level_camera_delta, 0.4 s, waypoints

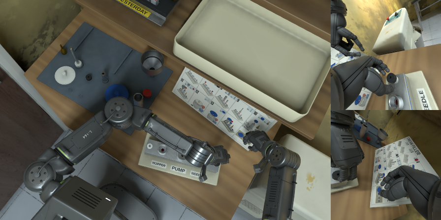R 362 1079 251, 0 100 0, -38 0 93, 8, tips 12 29 104, 20 50 105, 5 50 105, -8 34 56, -18 32 50. L 251 1143 199, 0 100 0, -98 0 -18, 33, tips 13 -17 104, 21 -62 105, 5 -63 105, -9 -35 49, -18 -34 45. Base. Camera 1251, 5 94 33, 100 -5 0

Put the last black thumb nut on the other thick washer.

R499500500500500500499t500500500i500500500m501499500r500501500l500500501 L382469585500500500504t499503500i499498500m500499500r500501505l500501503 B500500500
